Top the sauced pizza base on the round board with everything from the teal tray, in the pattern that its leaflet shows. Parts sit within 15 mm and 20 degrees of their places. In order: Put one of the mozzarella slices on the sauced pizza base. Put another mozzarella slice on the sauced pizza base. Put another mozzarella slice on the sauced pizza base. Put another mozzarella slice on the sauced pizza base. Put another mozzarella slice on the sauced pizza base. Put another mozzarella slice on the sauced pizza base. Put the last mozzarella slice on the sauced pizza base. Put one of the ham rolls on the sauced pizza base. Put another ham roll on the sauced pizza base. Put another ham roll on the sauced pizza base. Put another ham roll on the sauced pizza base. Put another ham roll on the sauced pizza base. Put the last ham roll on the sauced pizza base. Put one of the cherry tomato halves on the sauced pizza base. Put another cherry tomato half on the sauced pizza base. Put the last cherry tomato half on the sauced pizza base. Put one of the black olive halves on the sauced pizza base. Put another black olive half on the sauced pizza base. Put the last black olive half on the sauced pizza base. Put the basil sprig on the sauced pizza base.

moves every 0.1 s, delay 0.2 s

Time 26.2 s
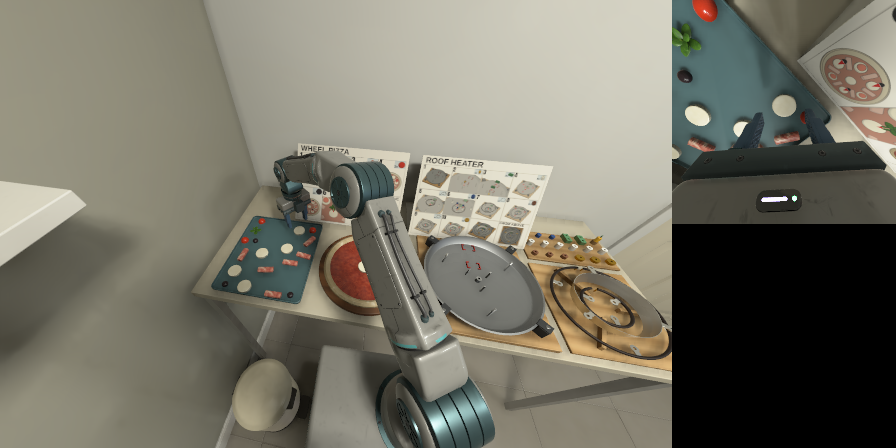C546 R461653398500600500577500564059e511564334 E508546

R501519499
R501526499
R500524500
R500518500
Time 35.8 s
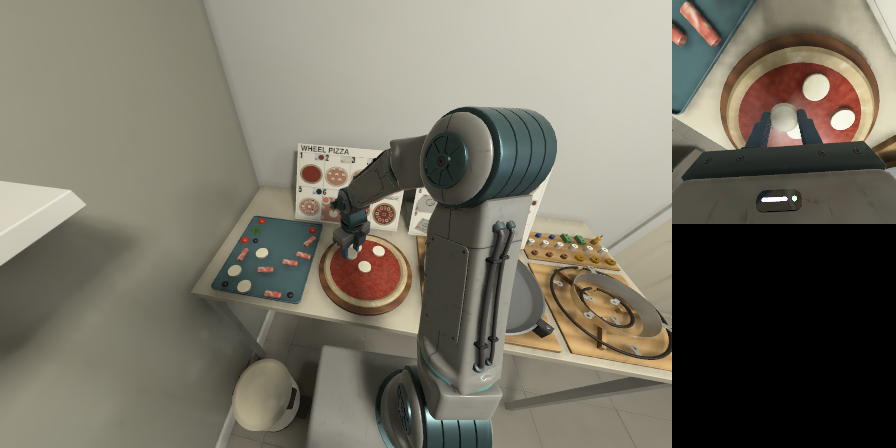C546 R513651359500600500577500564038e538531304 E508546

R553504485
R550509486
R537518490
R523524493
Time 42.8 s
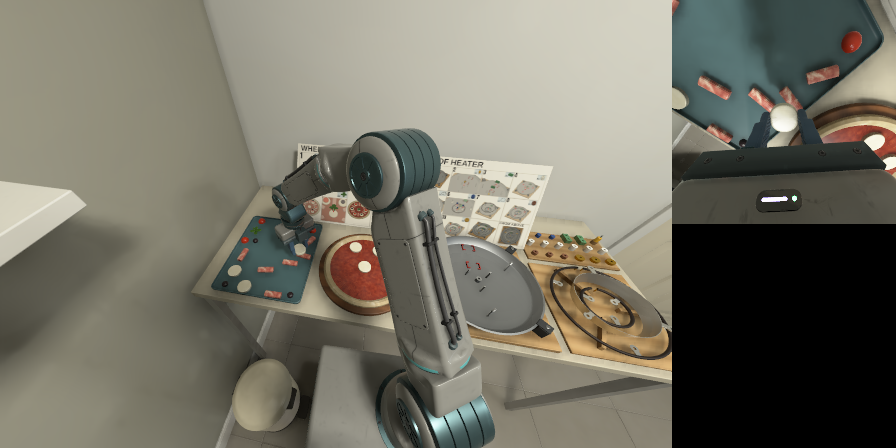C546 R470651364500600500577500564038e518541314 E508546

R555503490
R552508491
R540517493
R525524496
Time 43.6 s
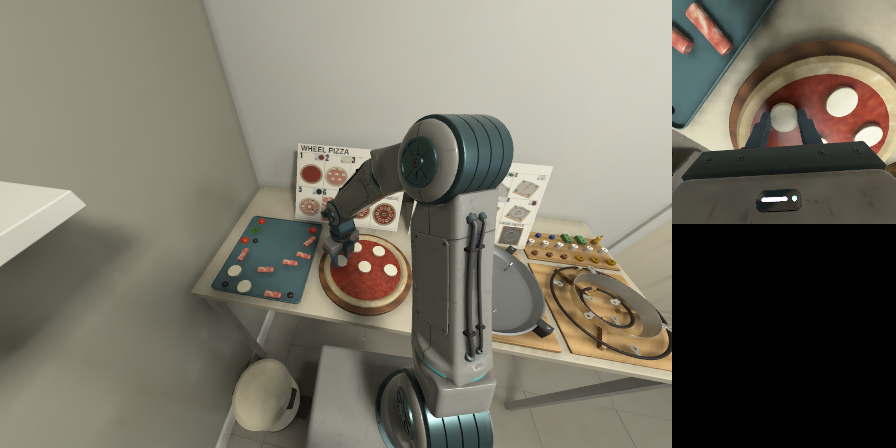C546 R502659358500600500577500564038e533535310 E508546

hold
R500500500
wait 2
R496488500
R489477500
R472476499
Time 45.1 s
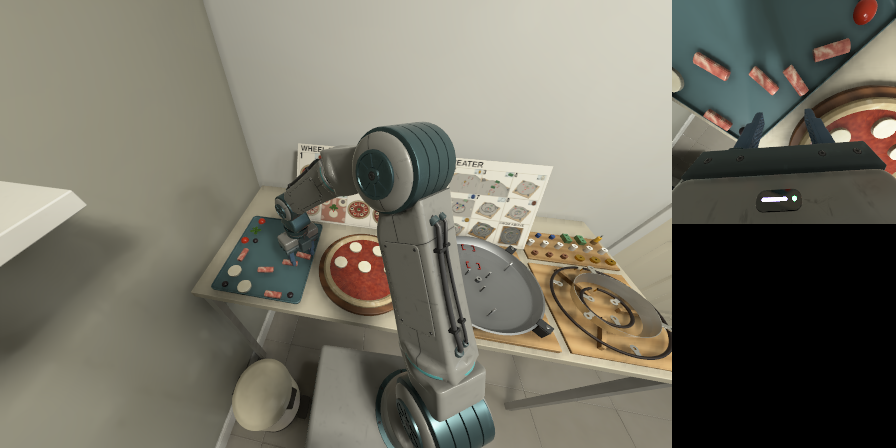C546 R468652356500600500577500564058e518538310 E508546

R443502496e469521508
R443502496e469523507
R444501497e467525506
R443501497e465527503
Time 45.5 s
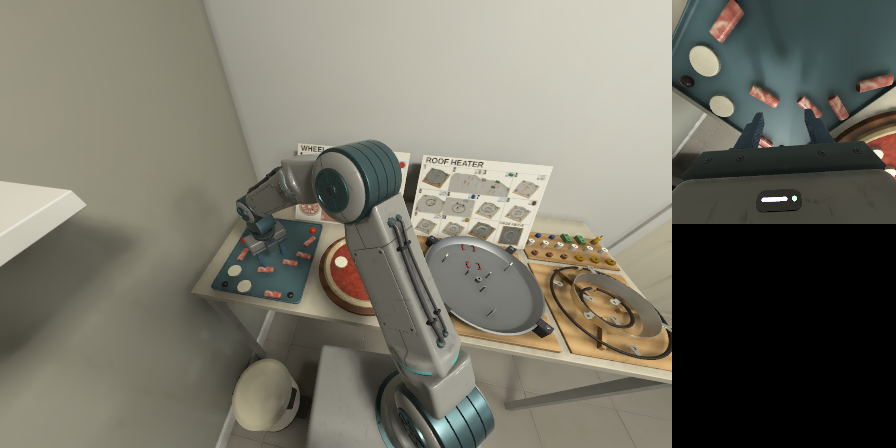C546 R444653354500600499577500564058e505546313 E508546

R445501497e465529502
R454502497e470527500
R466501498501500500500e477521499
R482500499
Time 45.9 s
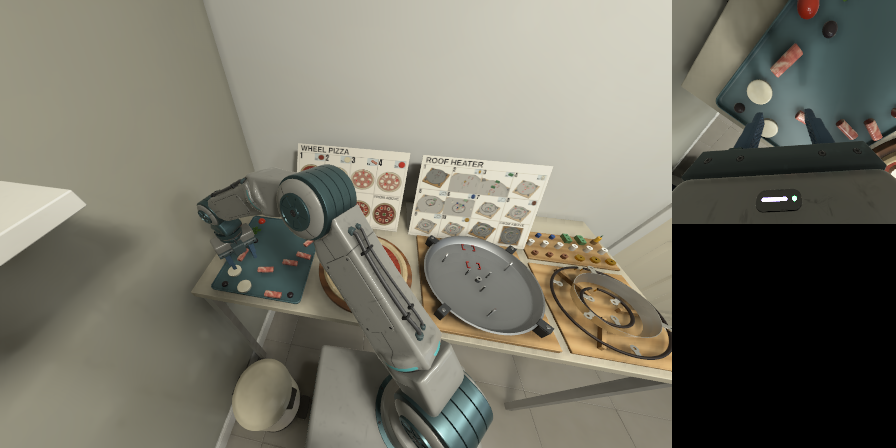C546 R421653352500600499577500564058e491557315 E508546

hold
R500500500
hold
R500502500
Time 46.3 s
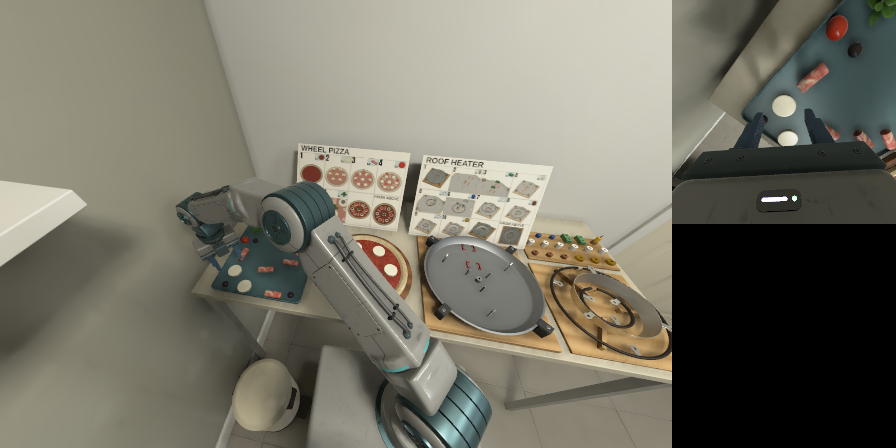C546 R411653352500600500577500564058e484563315 E508546

R501510500
R502520500
R501526499
R500526499
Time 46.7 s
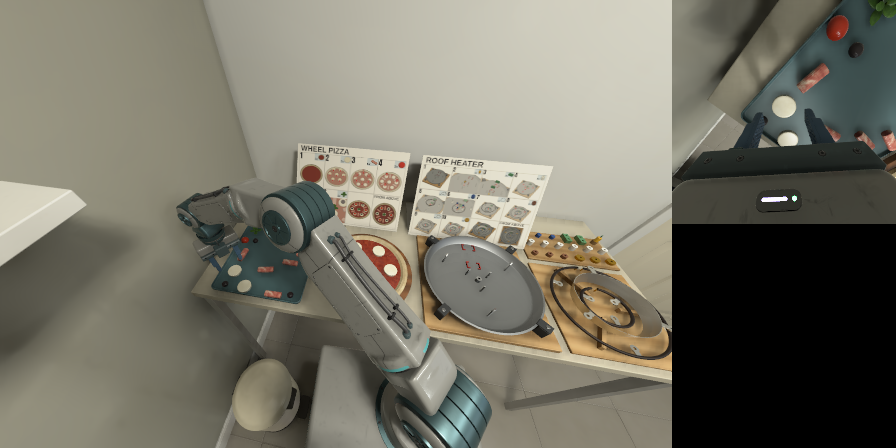C546 R411655352500600500577500564058e484563315 E508546

R500520499
R500512500
R500505500
hold
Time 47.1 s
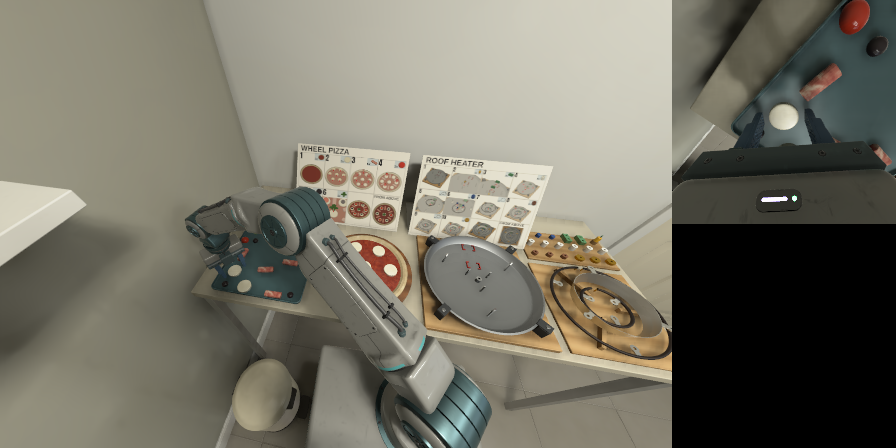C546 R412664351500600500577500564058e482568317 E508546

hold
R501500500
R501498500500500500479
hold
hold
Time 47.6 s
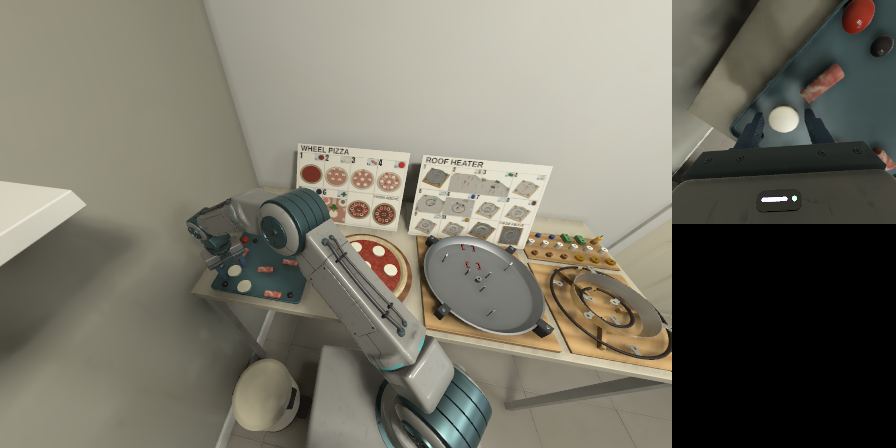C546 R411666351500600500577500564058e482568317 E508546

hold
R500497500
R500486500
R501474500
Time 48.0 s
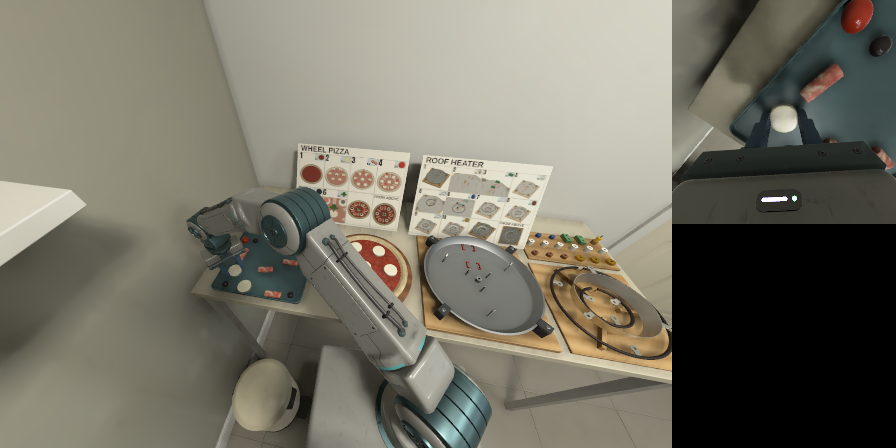C546 R412665351500600500577500564038e482567317 E508546

R507472499
R512478498
R509488499
hold
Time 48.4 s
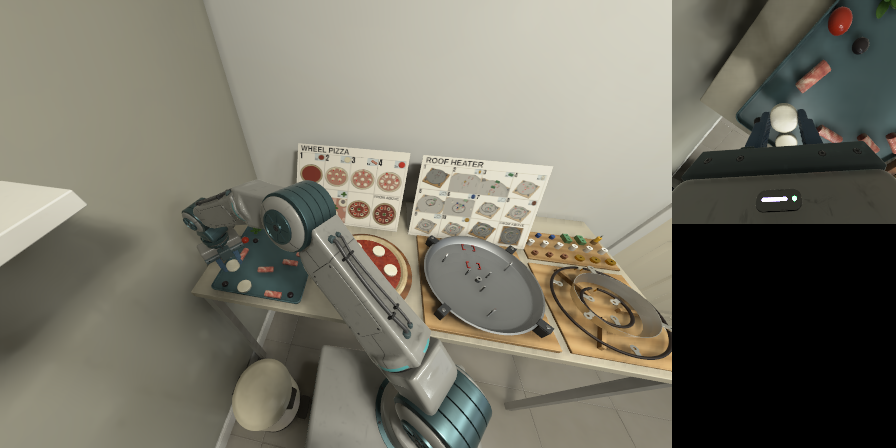C546 R414656351500600500577500564038e485563315 E508546

R501500500
hold
hold
R514499498
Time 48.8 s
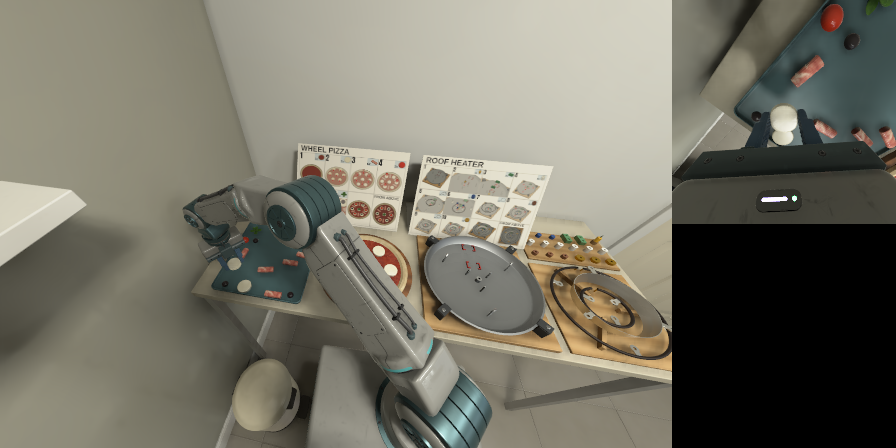C546 R415654351500600500577500564038e487560314 E508546

R529498496
R544497493
R551497492
R555497491
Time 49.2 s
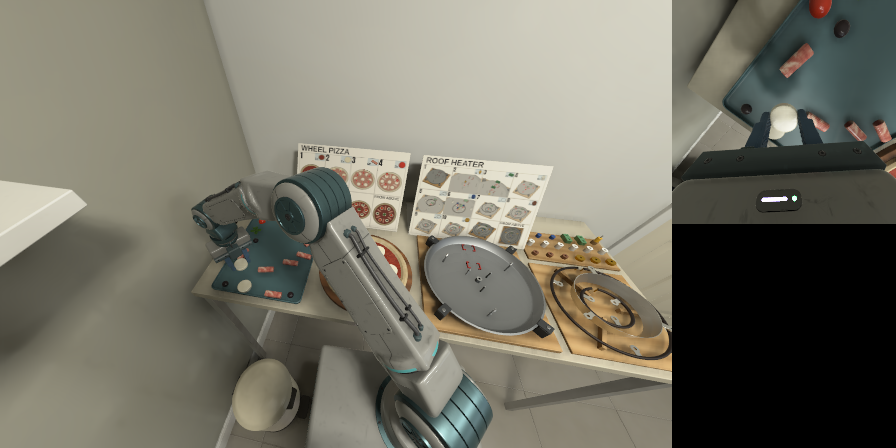C546 R423654350500600500577500564038e490556314 E508546

R557496491
R557496491
R556497491
R555497491
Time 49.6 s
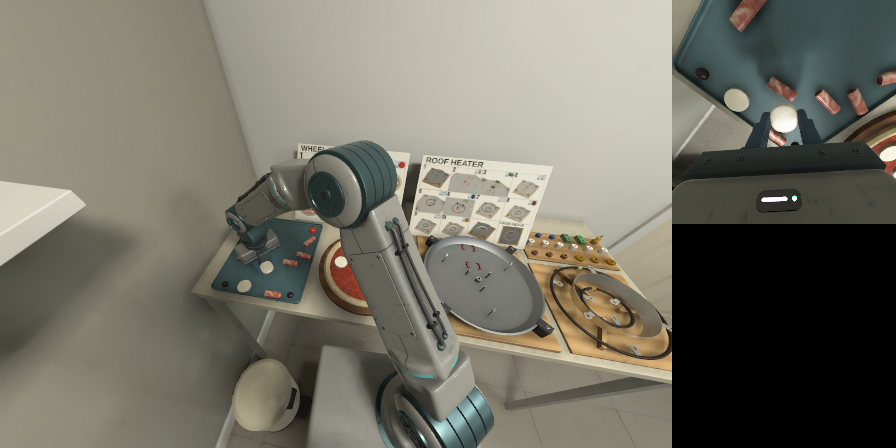C546 R446653347500600501577500564038e504544310 E508546

R555497491
R556497492
R556497492
R556496492
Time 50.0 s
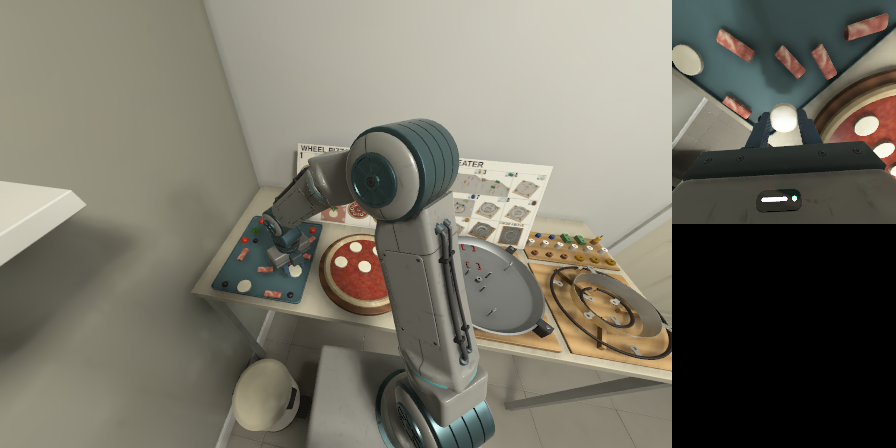C546 R466652344500600501577500564038e517534304 E508546

R556496491499500500500
R556497491
R556498491
R556498492
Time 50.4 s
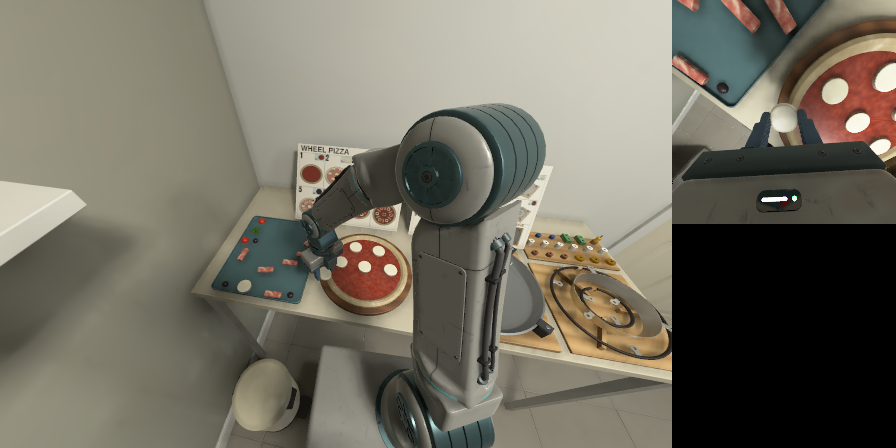C546 R489651341500600500577500564038e529528296 E508546

R555500492
R555504492
R552509492
R540517494
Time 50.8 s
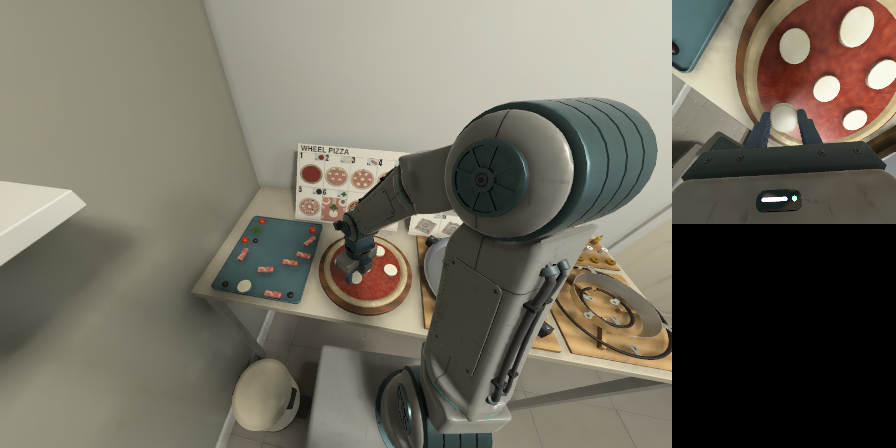C546 R515651337500600500577500564038e538524288 E508546

R524524496
R511523498
R503516499500500500512
R500507500
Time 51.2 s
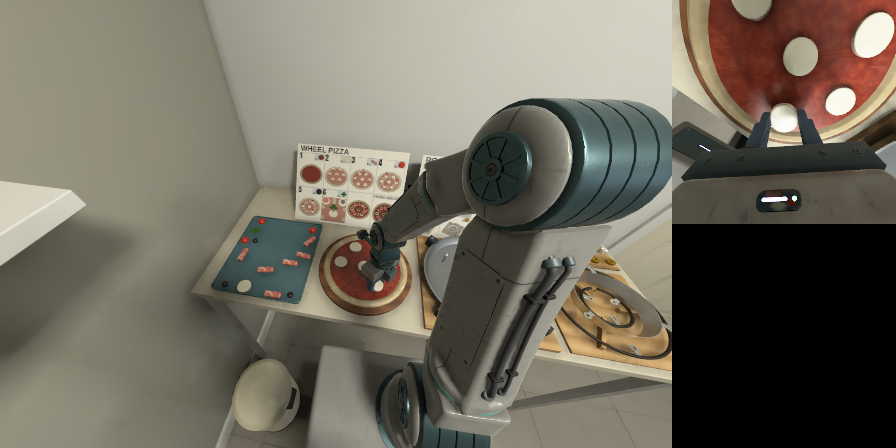C546 R529657335500600500577500564038e542525290 E508546

hold
hold
hold
hold
R496487500500501500500
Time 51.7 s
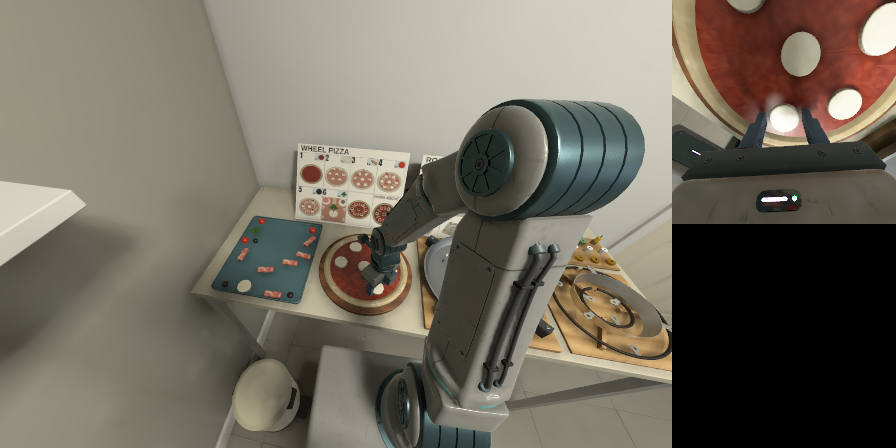C546 R530661335500600500577500564050e543526294 E508546

R488476500500503500500
R470477500500506499500
R453486501500509499508
R443493503500510500500
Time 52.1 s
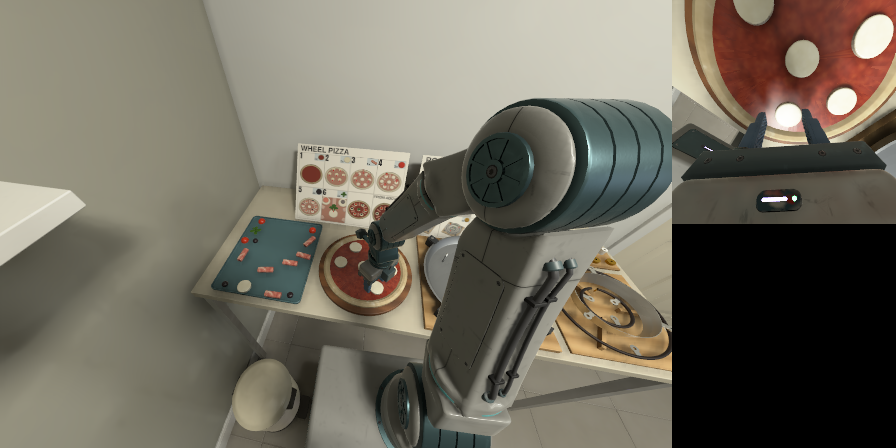C546 R527655335500600500579500562050e542524289 E508546

R441497502500511500500
R442499502500510500500
R441501502500510500500
R442501502500511501500
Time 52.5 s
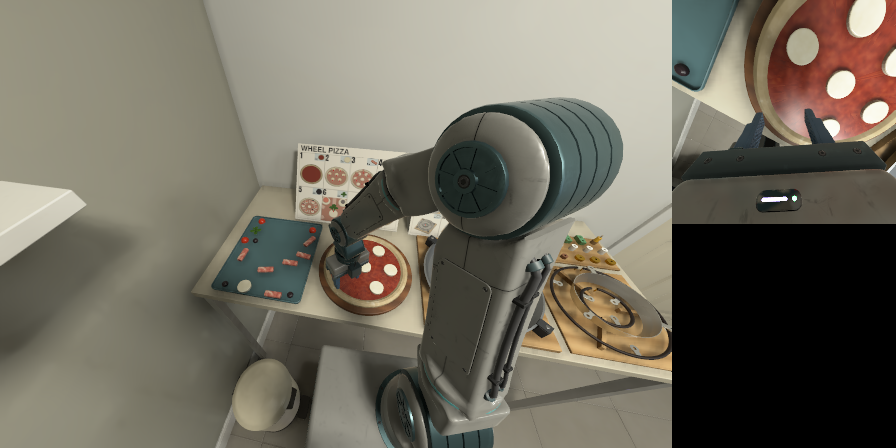C546 R503652336501600500587499550058e534525289 E508546

R442501502500511501500
R442501502500510500500
R442502502500510500500
R442501502500510500500
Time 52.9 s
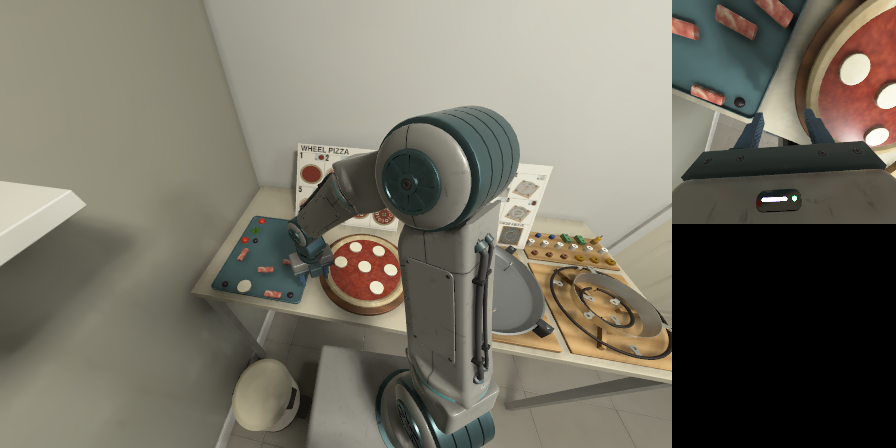C546 R482652336500600500593500538058e524528295 E508546

R442501502500510501500
R441501502501510501500
R442501502501511500500
R442501502500510500500
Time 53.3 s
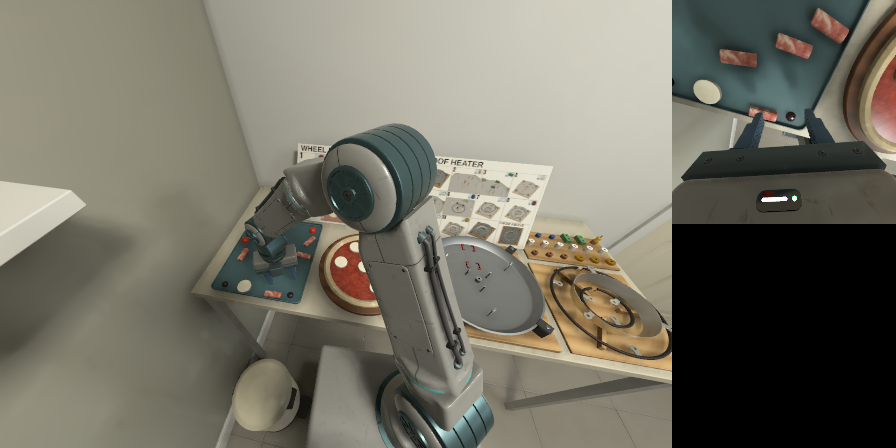C546 R455653336500600500598500522058e511535300 E508546

R444501502500510500500
R452501502500510501500e473521506
R464501501501510501500e479517504
R481500501
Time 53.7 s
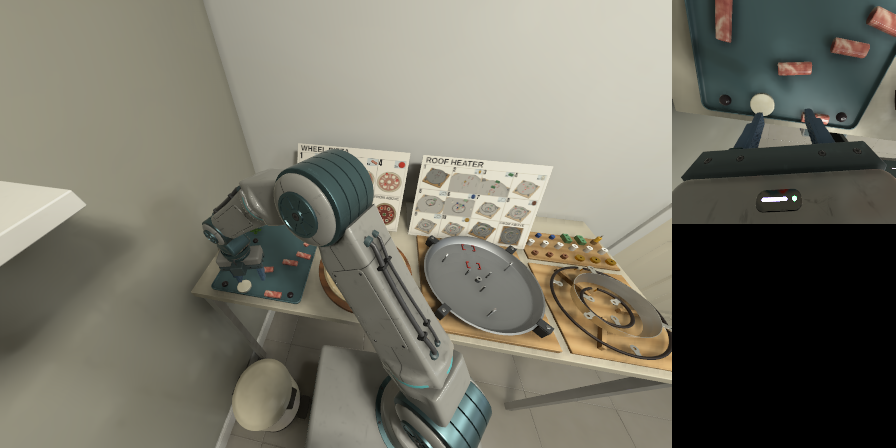C546 R431653337501600500600499507058e496544303 E508546

R493500500500502500500
hold
hold
R501510500
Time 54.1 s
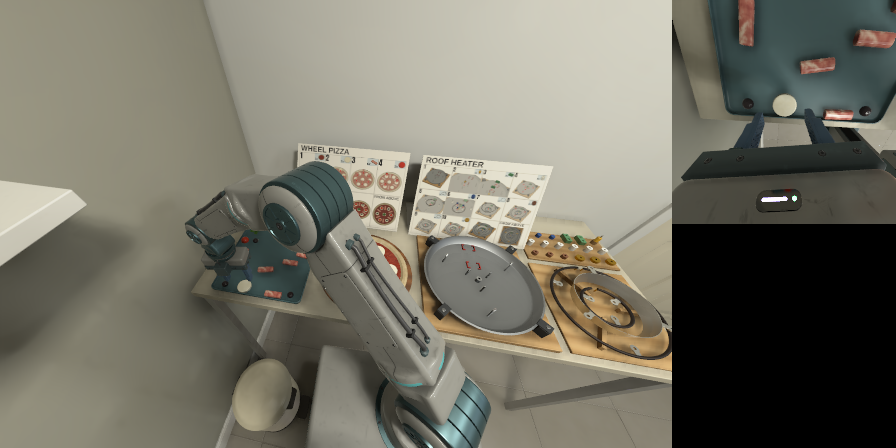C546 R424653337501600500600499500058e490548304 E508546

R502520500
R502526500
R501523500
R501518499
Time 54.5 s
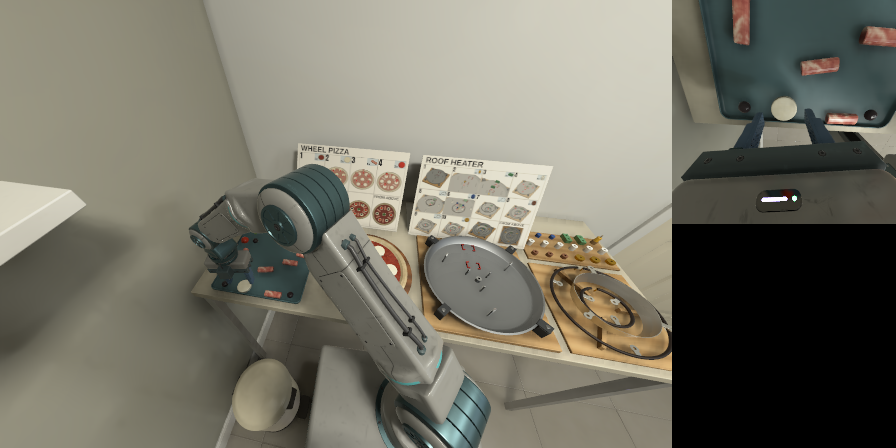C546 R424659337500600500600500500058e489550305 E508546

R500512500
hold
hold
hold
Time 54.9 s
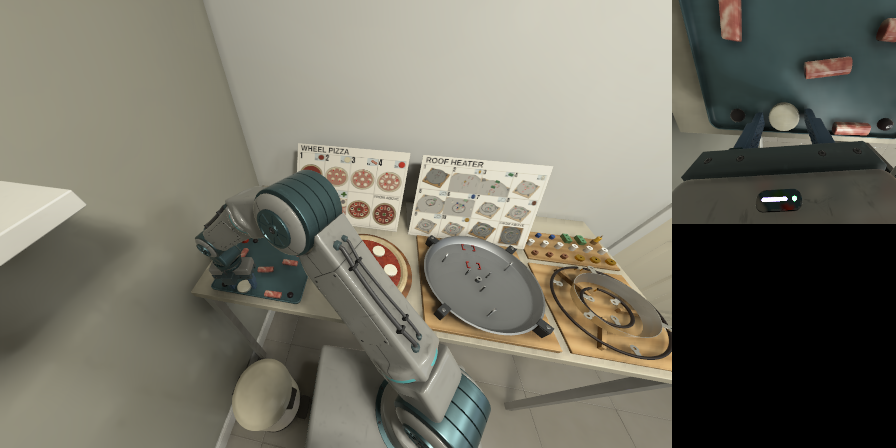C546 R424666337500600499600500500058e487553307 E508546

R501500500500500500479
hold
hold
hold
R500493500
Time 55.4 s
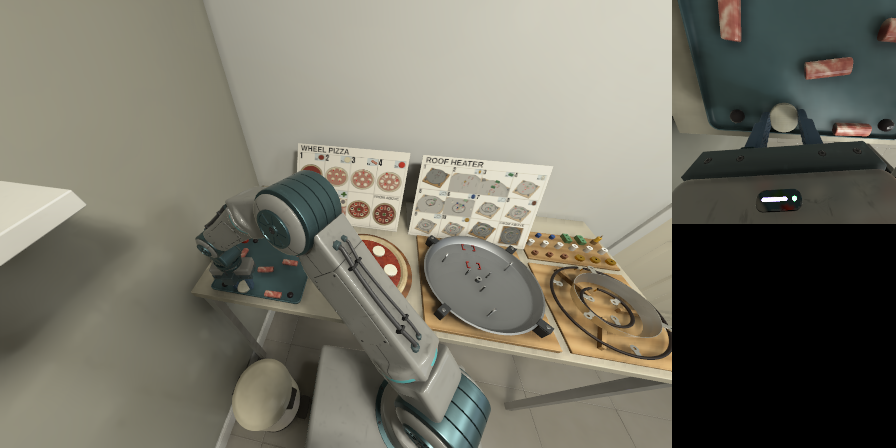C546 R424666337500600500600500500039e486554307 E508546

R500480500
R504472500
R511474500
R512483500
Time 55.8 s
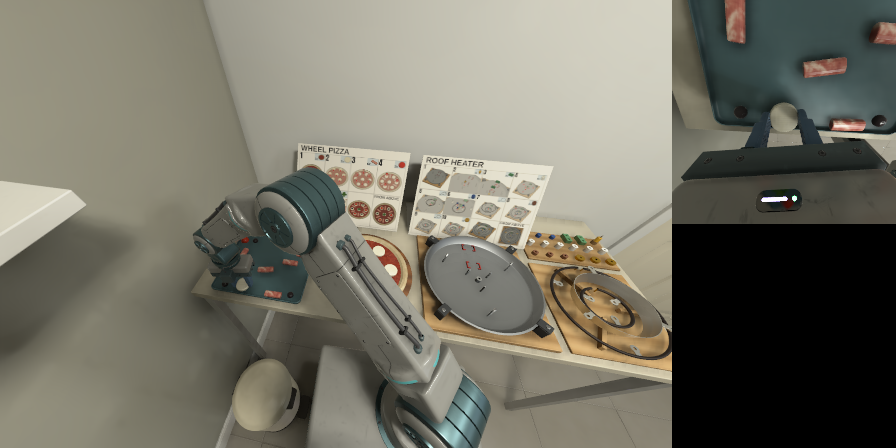C546 R424661337500600500600500500038e488552306 E508546

R506492500
R501498499500500500500
R500500500
hold
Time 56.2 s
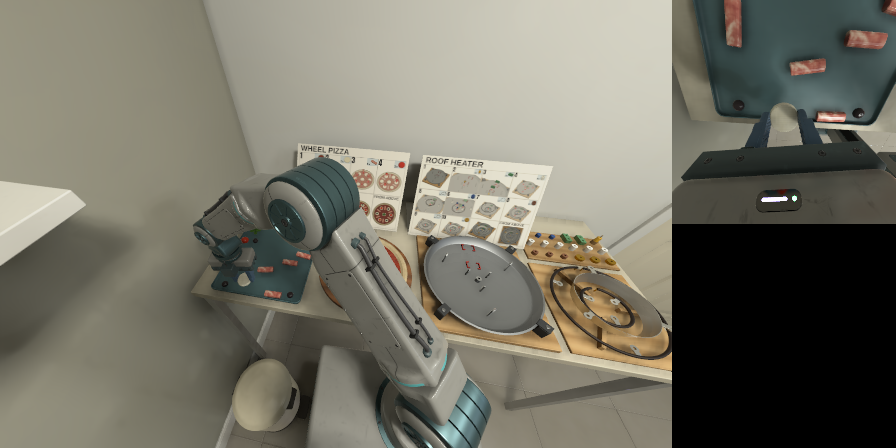C546 R428655337500600500600500500038e492547304 E508546

hold
R514499500
R530497500
R545495500
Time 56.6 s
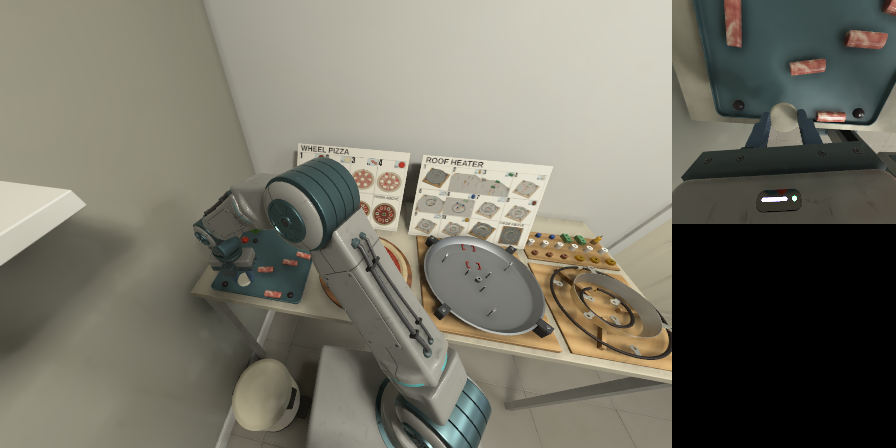C546 R428655337500600500600500500038e492547304 E508546

R552495500
R556496500
R558495500
R557495500
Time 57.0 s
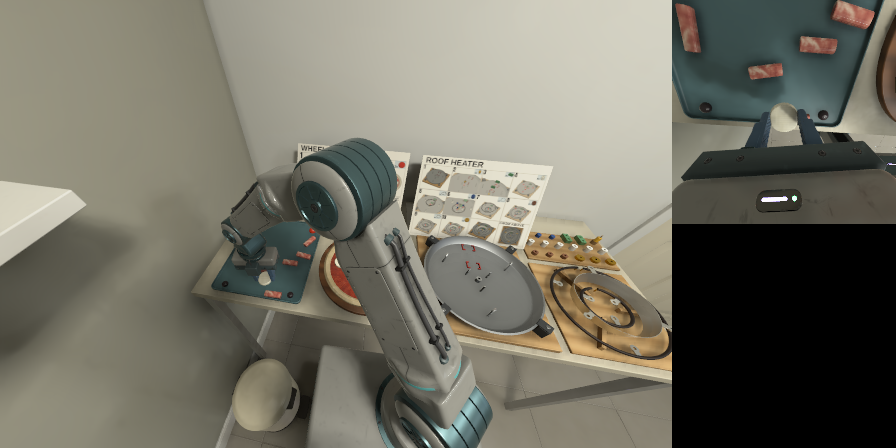C546 R447653338500600500600500500038e502539302 E508546

R557495500
R557495500
R557495500
R557497500
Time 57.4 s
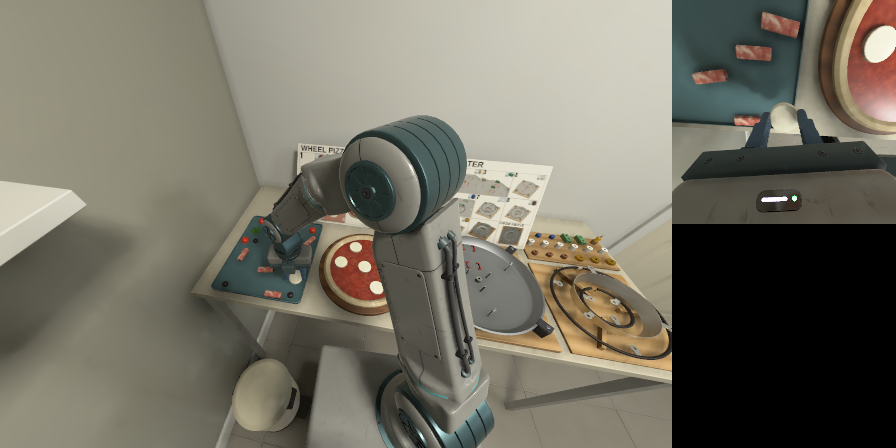C546 R471651338500600500600500500038e515532297 E508546

R557499500
R557503500
R553509500
R540518500499500500500
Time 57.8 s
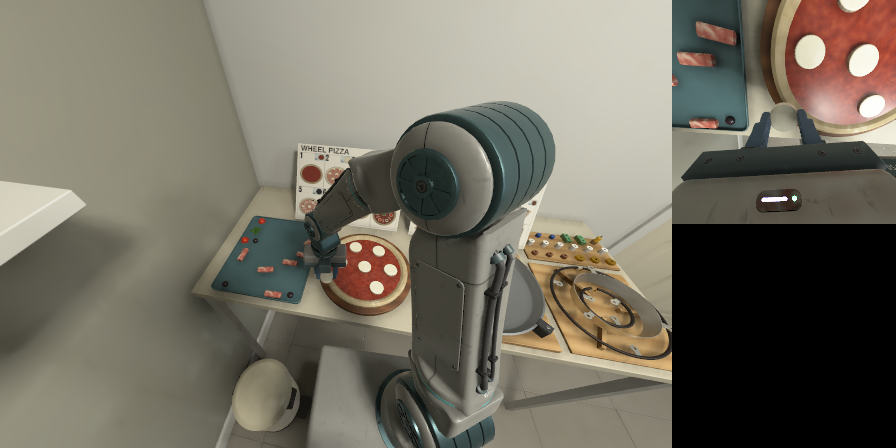C546 R491650338500600500600500500038e527526292 E508546

R525524500
R512522500
R504516500501500500512
R500508500
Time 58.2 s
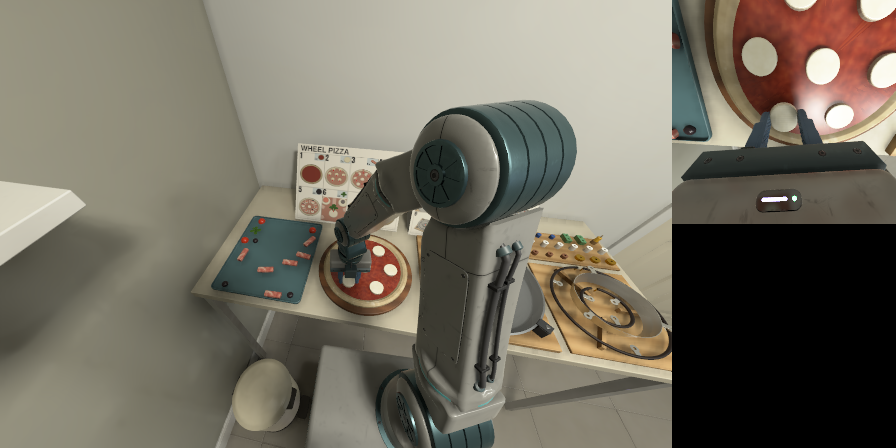C546 R509658338500600499600500500038e532527294 E508546

hold
hold
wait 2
R496487501
R490476504500501500500
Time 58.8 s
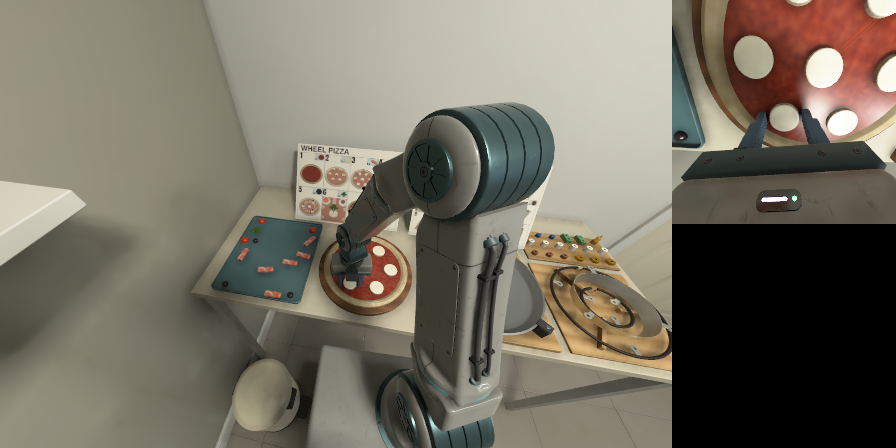C546 R509661339500600500600500500050e531528297 E508546

R474477511500503500500
R458486518499504500515
R448494522499504499500
R447497522500503500500
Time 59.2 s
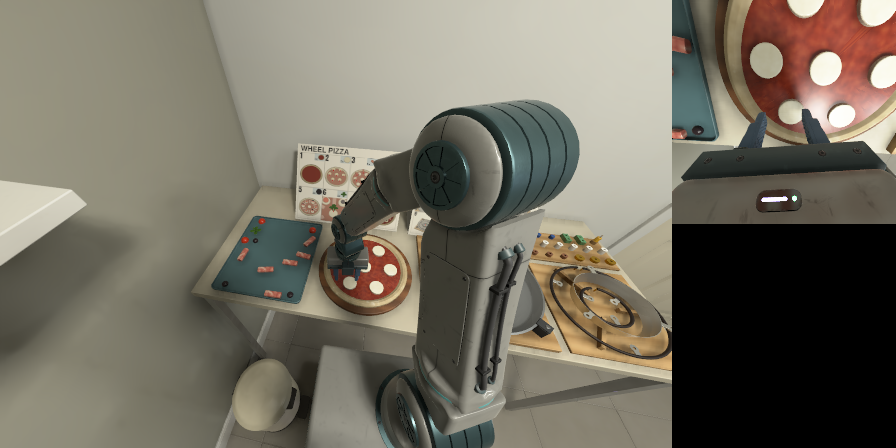C546 R504654341500600501600500498050e530527294 E508546

R447499521501503500500
R447501522500504500500
R447503522500504500500
R449503521500504501500
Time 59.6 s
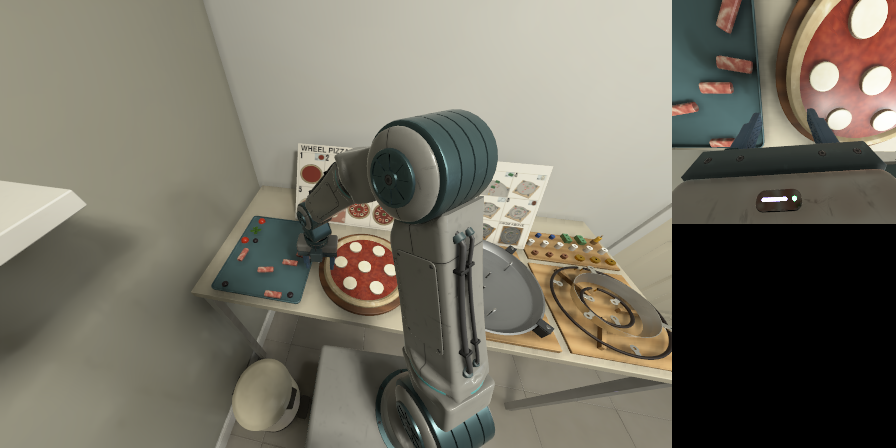C546 R483652349500600500600500493065e521532301 E508546

R457503517501504501500
R468502513501503500500
R483501508501502500500
R494500503
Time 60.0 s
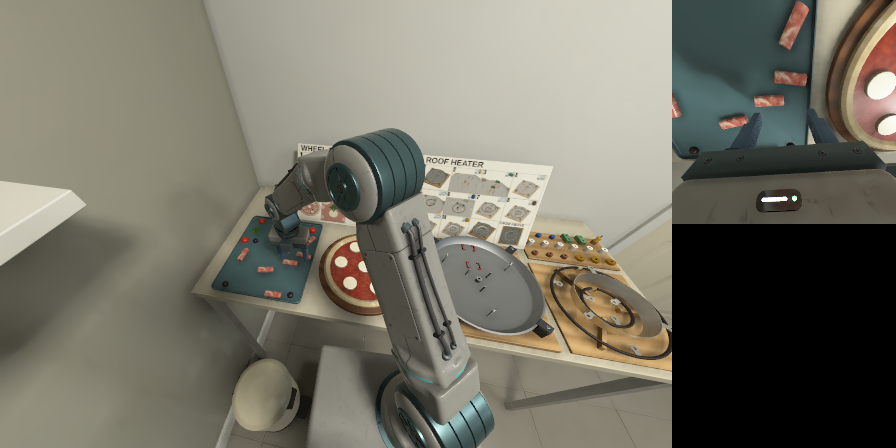C546 R462653357500600499599500487065e510540308 E508546

hold
hold
R502510501
R503520502
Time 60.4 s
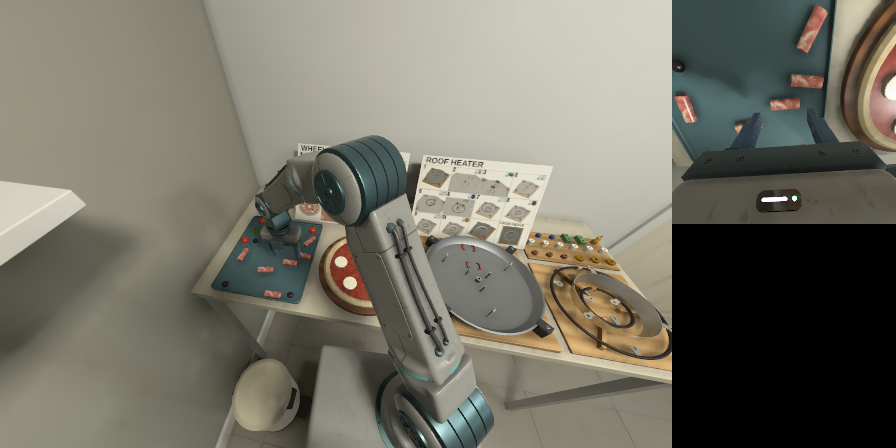C546 R457653359500600500599500485065e506542310 E508546

R503525502
R501523501
R500518499
R500512500
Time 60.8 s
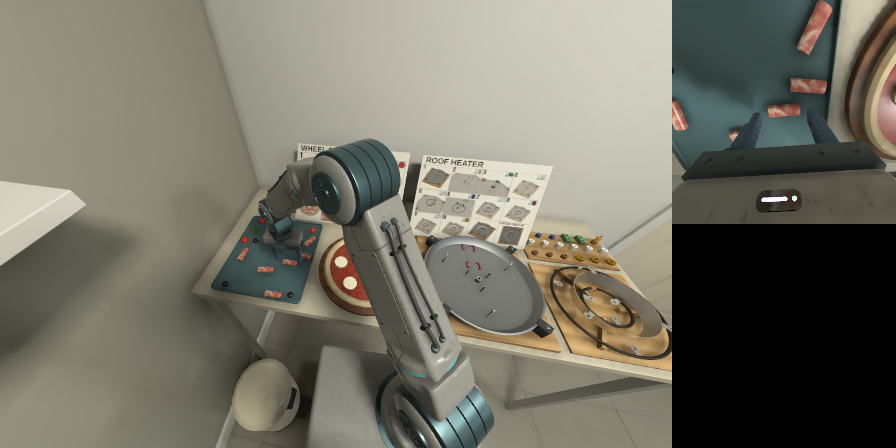C546 R458660360500600500599500485065e505545312 E508546

R500506500
hold
hold
R500499500500500500481
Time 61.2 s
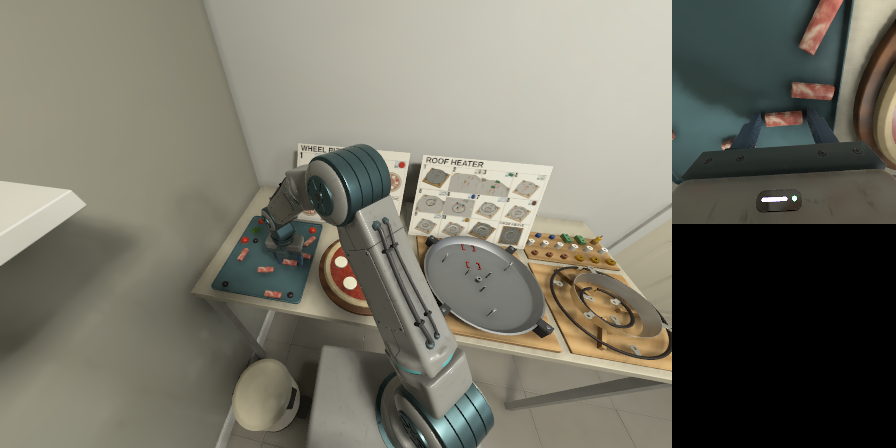C546 R458666360500600500599500485065e503547315 E508546

hold
hold
hold
R500498500
